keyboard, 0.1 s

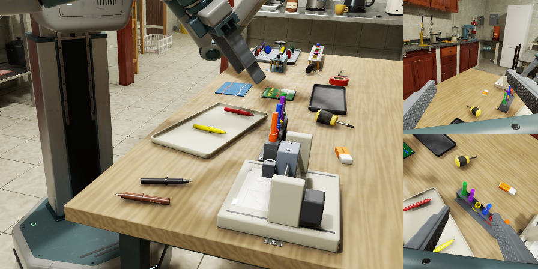R 101 188 797, 58 79 20, 34 0 -94, 76. L 290 51 1196, 25 7 -97, -95 -19 -26, 128. Camera 348, 1 38 92, 100 -3 0

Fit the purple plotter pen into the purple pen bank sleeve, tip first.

esc
